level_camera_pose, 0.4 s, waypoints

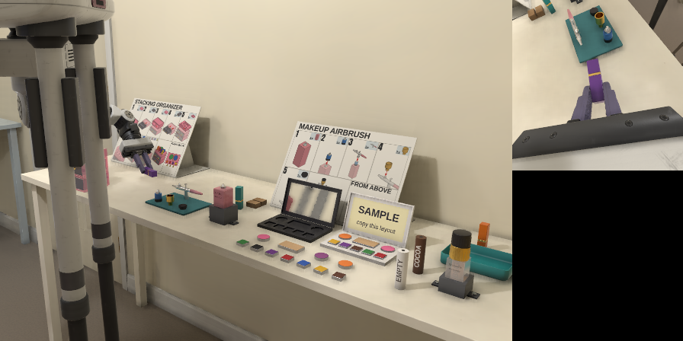R -394 487 1780, 46 70 -55, -77 0 -64, 20. Base. Camera 1364, 0 27 96, 100 -1 0
R402622695546570445423500436020 B500500500

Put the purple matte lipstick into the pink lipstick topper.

R387591695547583469415532458000
